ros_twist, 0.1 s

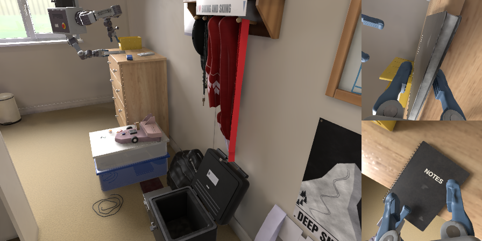R 386 -135 1070, 39 7 -92, 17 -99 0, 72. L 319 -77 956, 76 -65 0, 0 0 -100, 30. Base. Camera -1255 -2071 1349, 74 51 -43, 57 -82 -1

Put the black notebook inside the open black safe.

right_twist: {linear: {x: 0.000, y: 0.000, z: 0.000}, angular: {x: 0.00, y: 0.00, z: 0.00}}
right_gripper: {position: 0.072}
left_twist: {linear: {x: -0.005, y: -0.005, z: -0.001}, angular: {x: 0.00, y: 0.00, z: 0.00}}
left_gripper: {position: 0.000}
cmd_vel: {linear: {x: 0.000, y: 0.000}, angular: {z: 0.00}}
